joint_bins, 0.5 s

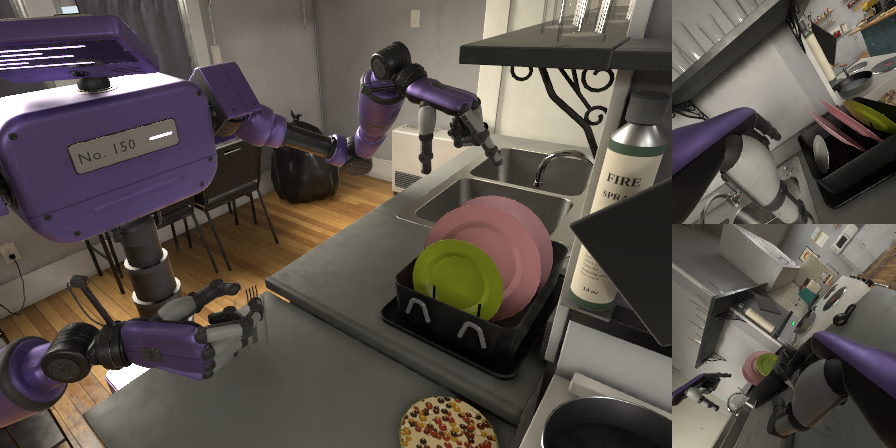R joints 10 38 -31 134 -145 22 -88, 584 -29 128, 5 100 0, 100 -5 0, 27, tips 28 44 197, 29 120 199, 11 76 129, -17 70 115, -38 69 103. L joints 41 51 4 121 50 -93 22, 750 571 254, 31 -2 -95, -95 0 -31, 122, tips 26 19 216, 26 -182 217, 11 -76 130, -17 -71 115, -37 -68 104. Torso joints 402. Camera 1188 -405 659, -59 65 -48, 76 65 -6

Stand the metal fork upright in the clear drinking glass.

123 148 137 134 140 118 131 42 128 128 128 128 128 128 128 128 128 128 128 129 129 127 129 128 128 128 128 128 128 128 185 128 128 128 128 128 128 128 128 128 128 128 128 128 128 128 128
